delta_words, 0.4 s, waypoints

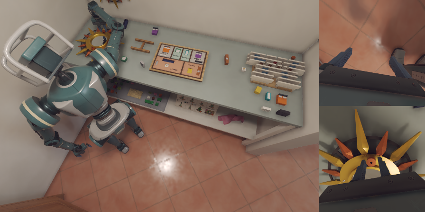R -531 924 1137, -1 100 0, 100 1 -4, 34. L -797 1502 202, 0 100 -1, 69 1 72, 110. Base. Camera 1796, -5 91 40, 100 5 0

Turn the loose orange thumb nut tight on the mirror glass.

R right 0 tipaway 1 ccw 13 close 19
